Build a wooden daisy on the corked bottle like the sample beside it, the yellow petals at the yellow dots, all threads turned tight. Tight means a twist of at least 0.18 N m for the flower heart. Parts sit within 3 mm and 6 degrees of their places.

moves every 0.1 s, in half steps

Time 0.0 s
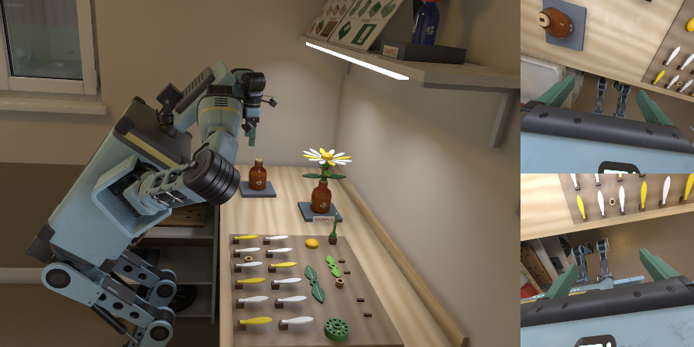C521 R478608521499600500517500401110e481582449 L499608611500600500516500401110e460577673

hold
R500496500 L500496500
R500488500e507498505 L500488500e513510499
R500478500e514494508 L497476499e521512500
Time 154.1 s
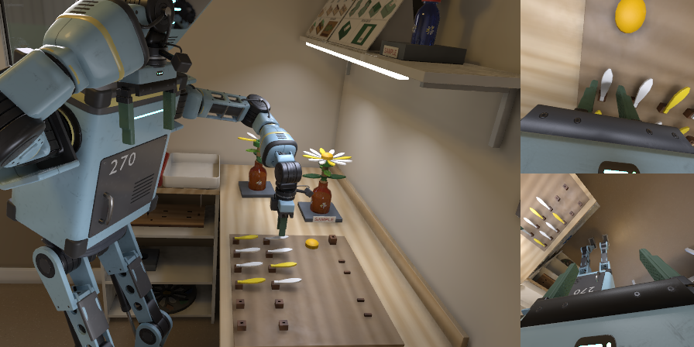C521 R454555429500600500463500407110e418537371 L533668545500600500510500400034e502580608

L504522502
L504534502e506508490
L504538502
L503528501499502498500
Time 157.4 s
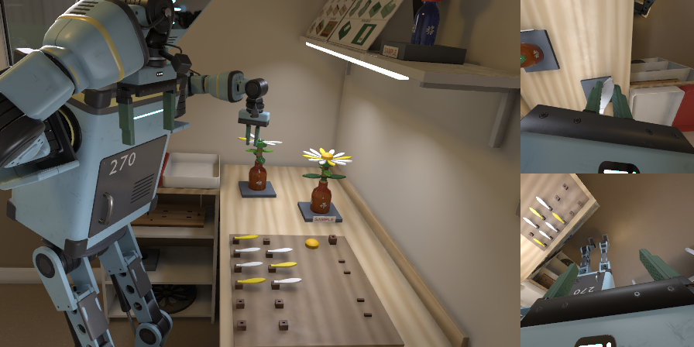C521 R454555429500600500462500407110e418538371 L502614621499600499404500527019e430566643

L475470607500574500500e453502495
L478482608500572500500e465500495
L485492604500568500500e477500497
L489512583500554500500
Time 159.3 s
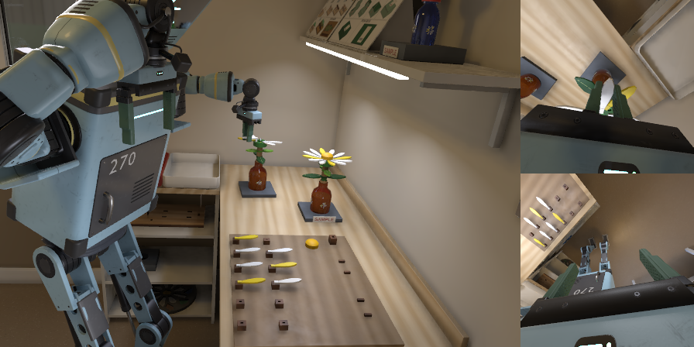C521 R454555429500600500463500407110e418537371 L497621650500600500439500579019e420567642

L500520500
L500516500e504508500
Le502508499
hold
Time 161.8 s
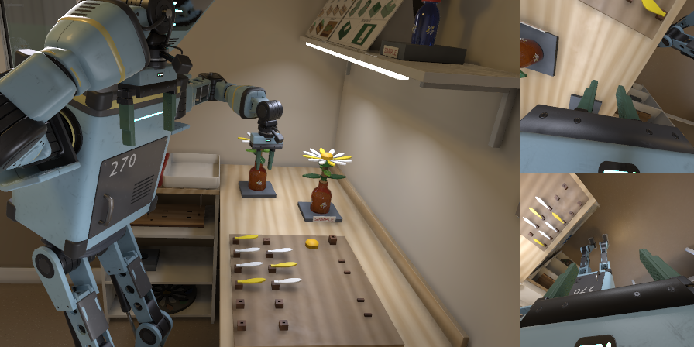C521 R454555429499600500463500407110e418538371 L516630588499600501405500468034e457566640

L535548394499432498500
L533554395499434498500
L535554394501432497500e608506443
L535554394502432499500
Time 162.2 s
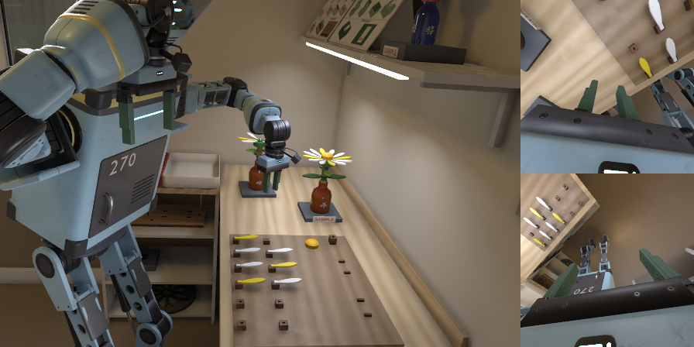C521 R454555429500600500463500407110e418538371 L523641565500600501431500427034e480568630

L536552395501434497500
L532560396499434498500
L536558395499432498500
L534556399499434498500
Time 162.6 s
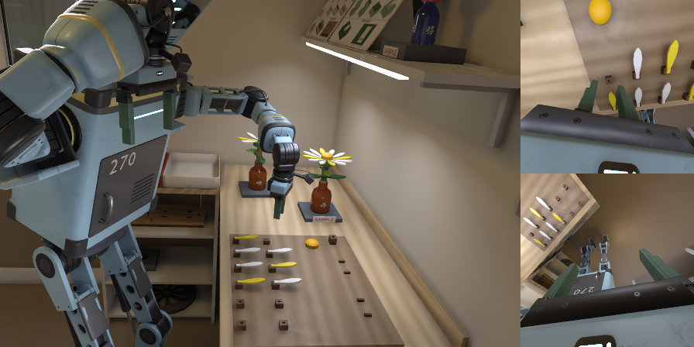C521 R454555429500600500463500407110e418537371 L530653542499600500474500404034e500573612

L530554406501440497500
L526550418501448497500
L518548441499462498500
L512546465499478498500e515522459
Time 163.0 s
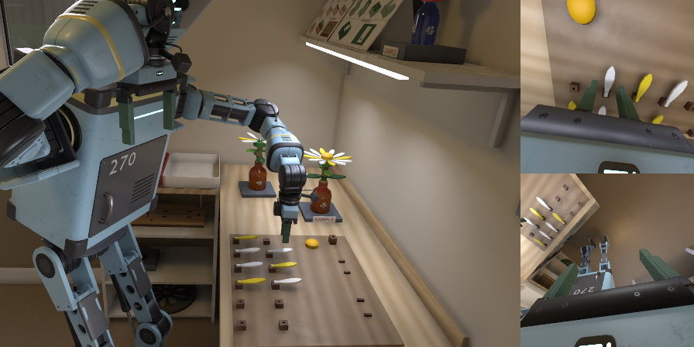C521 R454555429500600500463500407110e418537371 L534663527500600500505500400034e509581595

L506532487500490500500
L502516496
L499508503
hold
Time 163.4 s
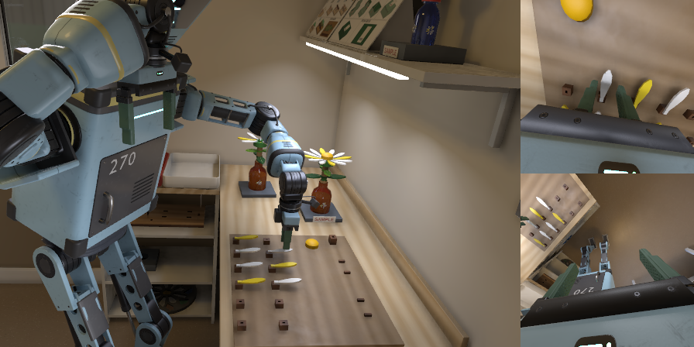C521 R454555429500600500463500407110e418537371 L535668525500600500510500400034e510583592

hold
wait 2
L501510502
L501522502
L499532503
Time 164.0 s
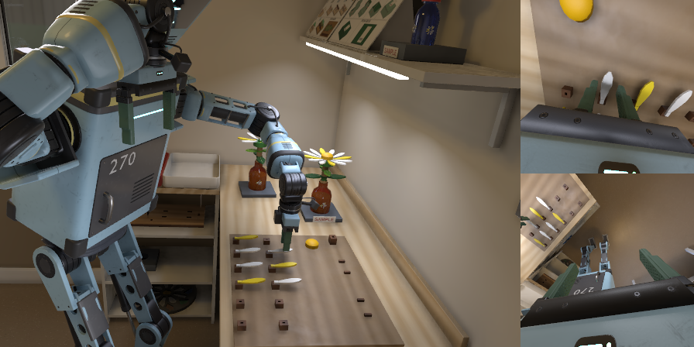C521 R454555429500600500463500407110e418537371 L535670525500600500509500400034e510584591

L499536503
L501528502
L500516500
L500508500
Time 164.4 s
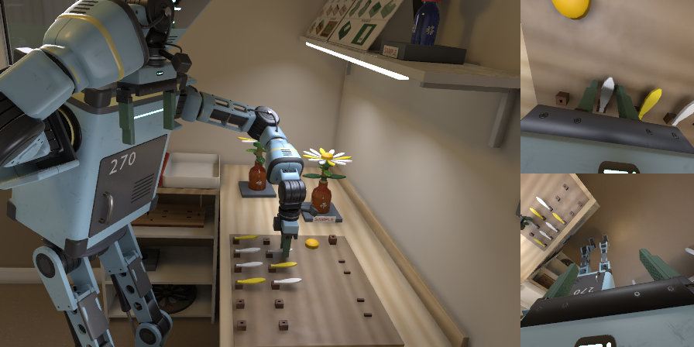C521 R454555429500600500463500407110e418537371 L535676526500600500509500400034e510586590

hold
hold
L500498500500500500475
hold
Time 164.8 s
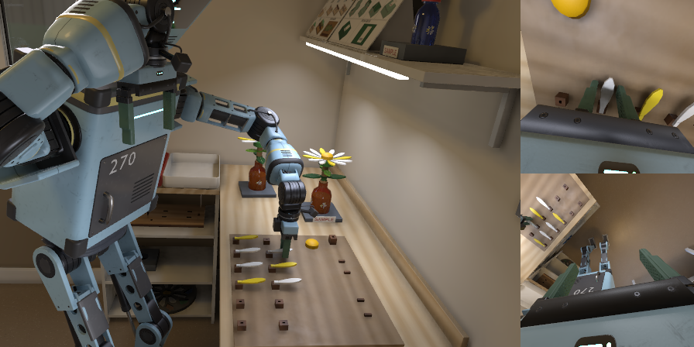C521 R454555429500600500463500407110e418537371 L535676526500600500509500400026e510587590

hold
hold
hold
hold
L500484500
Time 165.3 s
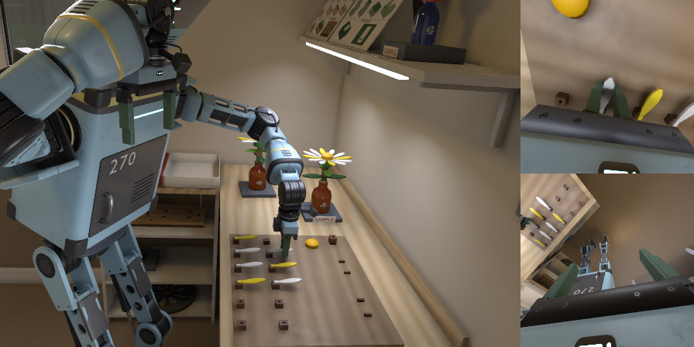C521 R454555429500600500463500407110e418537371 L535676526500600500509500400019e510587590

L500466500
L499442503500502500500
L497426511500506500500e497460527
L490416538498520501500e485450553
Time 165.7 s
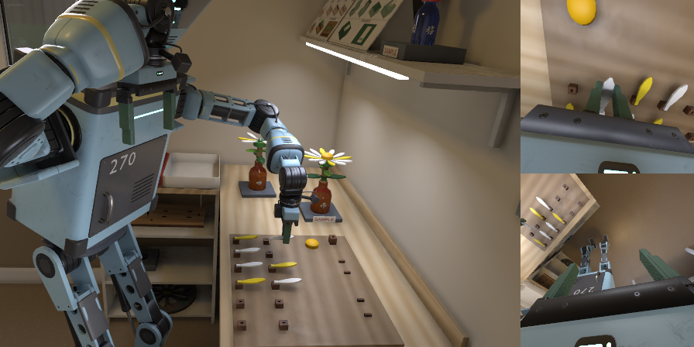C521 R454555429500600500463500407110e418537371 L535665527500600500507500400019e509581594

L480418569498536501500
L475426591500548500500
L472432598501552502500
L472434602499554503500
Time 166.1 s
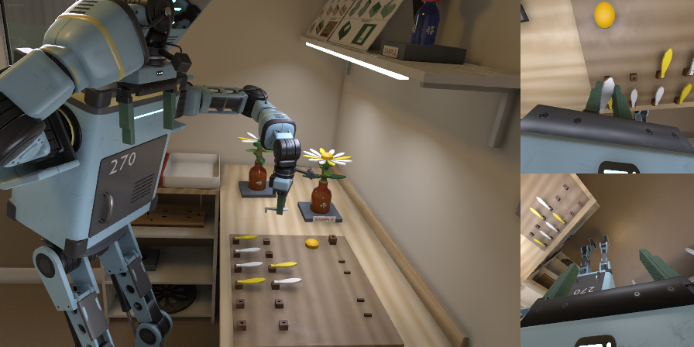C521 R454555429500600500463500407110e418537371 L530646547501600500471500404019e499572613

L473434604499554503500
L471436605501556502500
L471438605501556502500
L469440606500556500500
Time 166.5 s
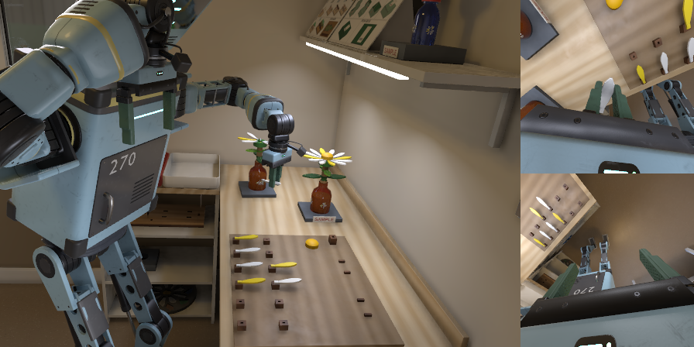C521 R454555429500600500463500407110e418537371 L524633570500600499435500424019e481567630

L470442608498556501500
L470444608499556503500
L470448608501556502500e404504533
L471450609500558500500e406510525
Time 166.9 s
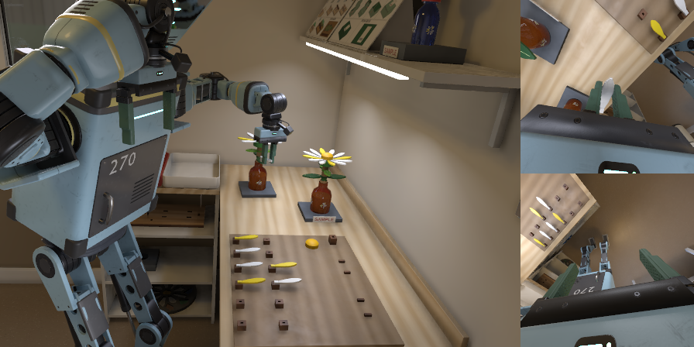C521 R454555429500600500463500407110e418537371 L518621594500600499410500457019e459566640

L471452612500558500500e409510519
L471456612500556500500e421506512
L470464615501558502500e428506508
L470470615500558500500e437506502
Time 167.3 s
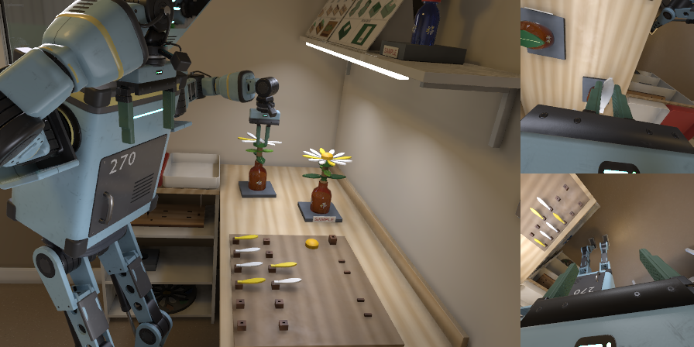C521 R454555429500600500463500407110e418537371 L512612618500600499400500497019e441568643

L468478616500558500500e444506500
L470488610500554500500e451492499
L474502599500546500500e462478499
L482524568501532502500
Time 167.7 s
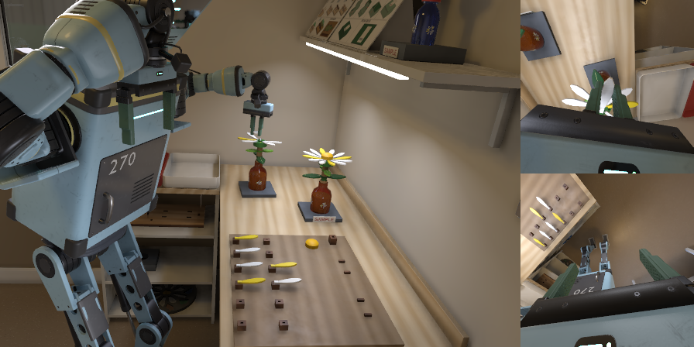C521 R454555429500600500463500407110e418537371 L506611641500600499405500532019e430566643

L491536540500520500500
L496534516
L499518505
L500506500
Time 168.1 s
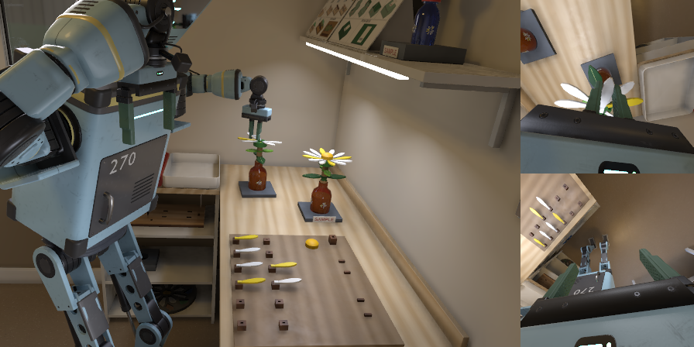C521 R454555429500600500463500407110e418537371 L505616644500600499407500538019e428566643

L501502497500502500500
hold
hold
L500500500
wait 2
L498508501
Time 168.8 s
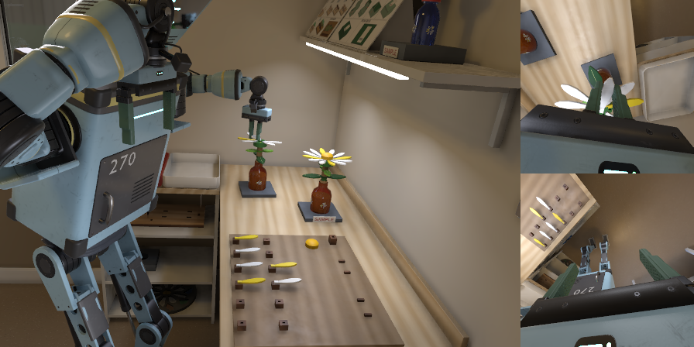C521 R454555429500600500463500407110e418537371 L505616644500600499408500539019e428566643

L497516499502500499500
L499518498
L499516498
L499518498
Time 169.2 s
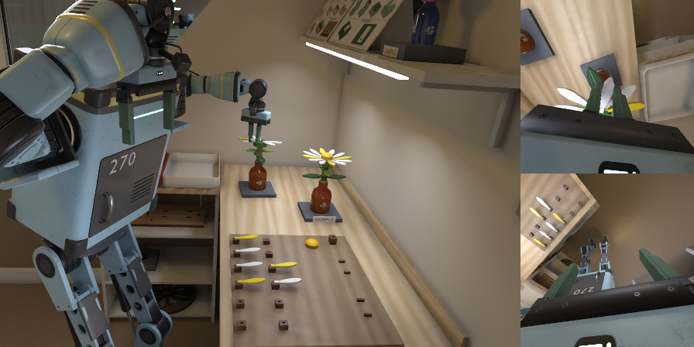C521 R454555429500600500463500407110e418537371 L505620644500600500408500539019e427566643

L500520500
L501518502
L501512502
hold
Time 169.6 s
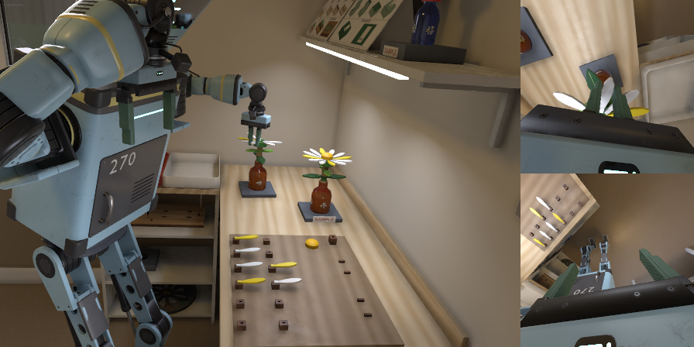C521 R454555429500600500463500407110e418537371 L505623644500600500408500539019e427566643

hold
hold
L500500500500500500510
L500500500500500500507
hold
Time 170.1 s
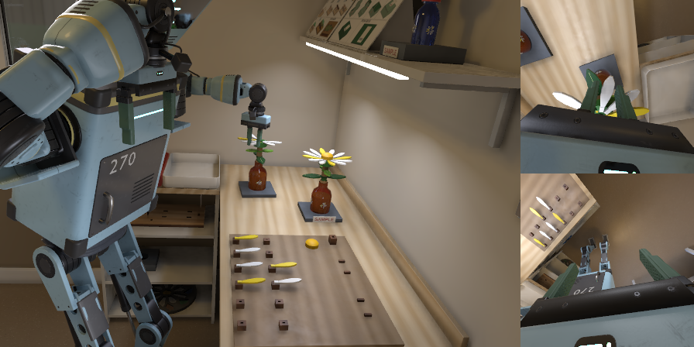C521 R454555429500600500463500407110e418537371 L505624644500600500408500539026e427566643

hold
L500490500
L499472498e497504499
L499456487500494500500
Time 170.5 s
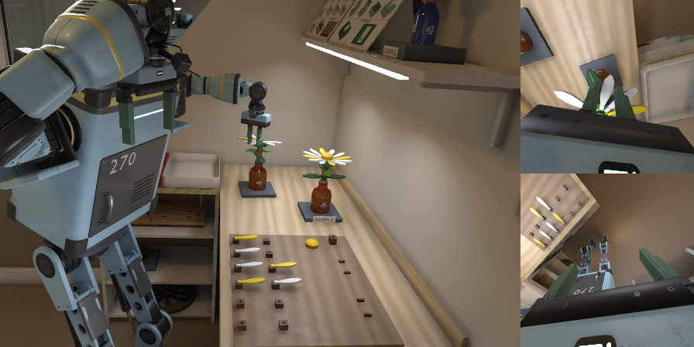C521 R454555429500600500463500407110e418537371 L505621644500600500408500539026e427566643

L500448465500482500500
L504462435500466500500
L504492405500450500500e513500502
L505520386500438500508e524504502
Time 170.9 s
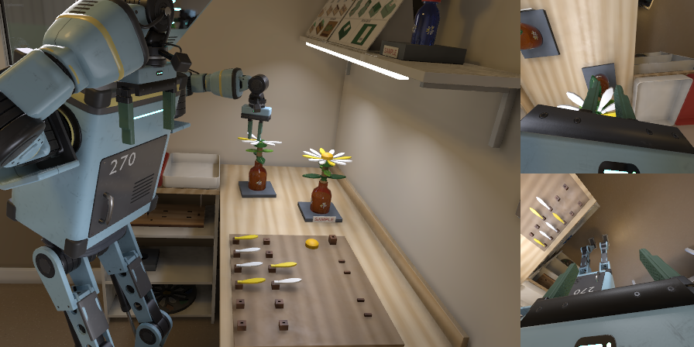C521 R454555429500600500463500407110e418537371 L505614631500600500401501516026e428566643

L505538381500434500500e532502502
L504546384500432500500e547500500
L503552387500432500500e556500500
L504556389500434500500e566502498
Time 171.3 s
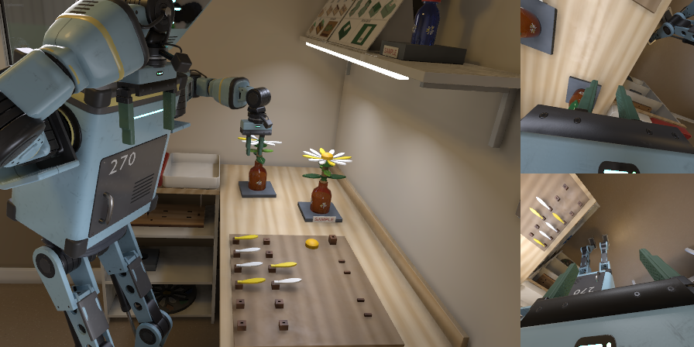C521 R454555429500600500463500407110e418537371 L506623606501600500405500468034e438566643

L504560389500432500500
L505562390500432500500
L505564393500434500500
L503566394500434500500
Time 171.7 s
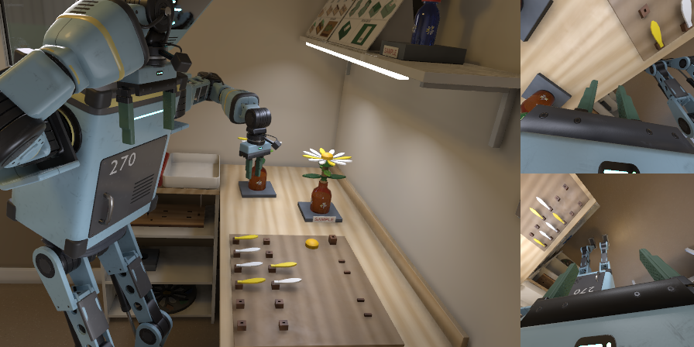C521 R454555429500600500463500407110e418537371 L506635585500600500427500431034e458566640

L503566394499432498500
L504568396499432498500
L505568397500434500500
L505566402502438499500e610526422
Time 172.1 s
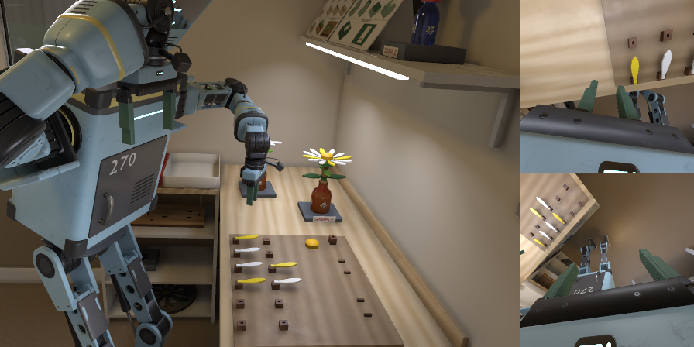C521 R454555429500600500463500407110e418537371 L506651559500600500474500404034e483571628

L503562410501442497500
L504556428499454498500
L500556456498470501500
L501542478499484498500
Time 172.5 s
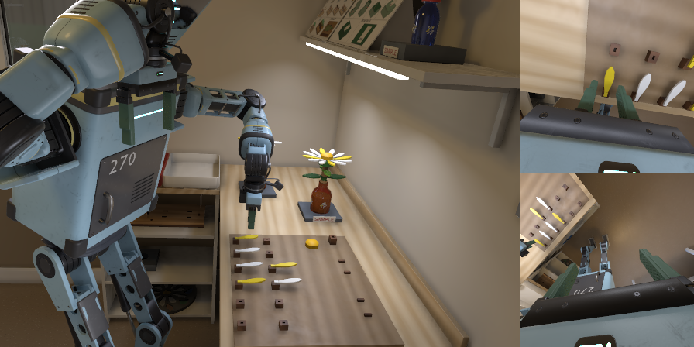C521 R454555429500600500463500407110e418537371 L507663544500600500505500400034e498577614

L500526493
L502510499500498500500
hold
L500500500
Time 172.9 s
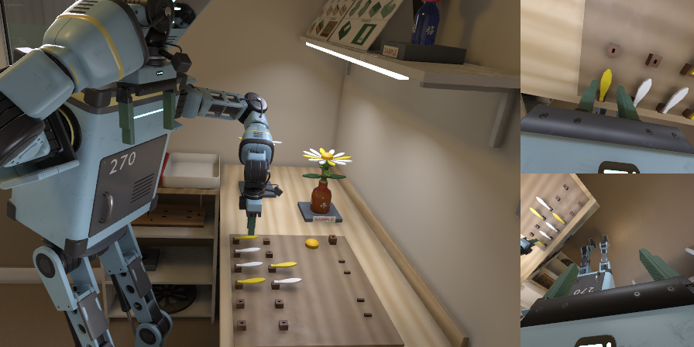C521 R454555429500600500463500407110e418537371 L507668542500600500510500400034e499579612

hold
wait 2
L501512502
L502524503
L500534504
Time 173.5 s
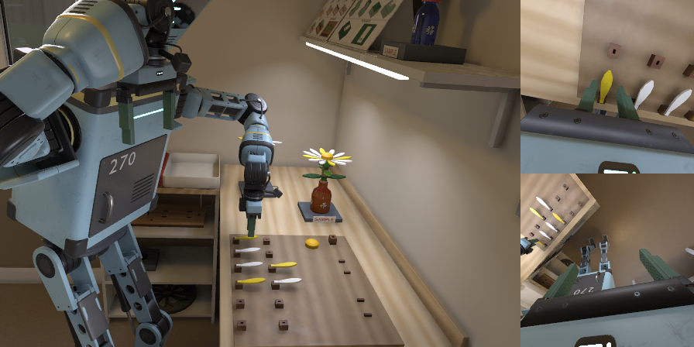C521 R454555429500600500463500407110e418537371 L507670543500600500510500400034e499580611

L502536503
L501530502e507508491
L503518501
hold
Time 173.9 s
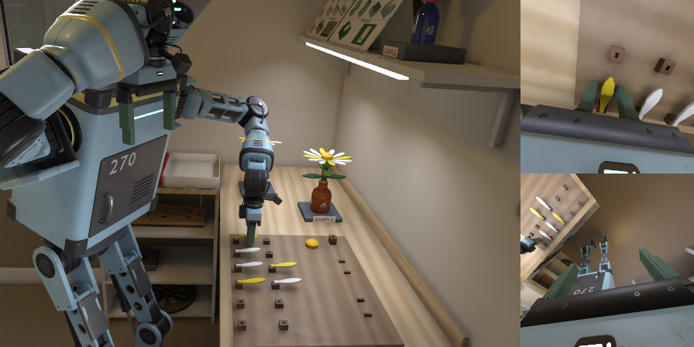C521 R454555429500600500463500407110e418538371 L507676543500600500510500400034e500582610

L500502500
L500500500500500500475
L500500500
hold
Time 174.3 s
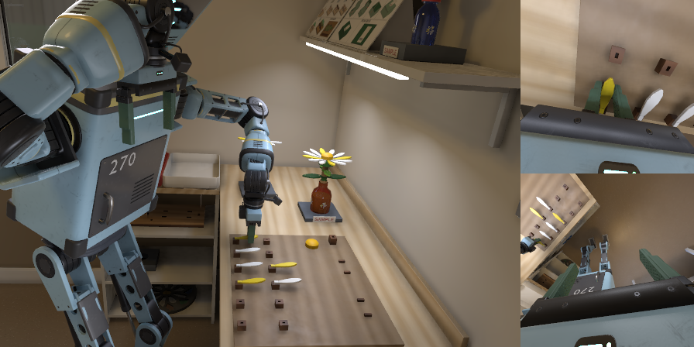C521 R454555429500600500463500407110e418537371 L507676543500600500510500400020e500582610

hold
hold
hold
L500482500
L500462500
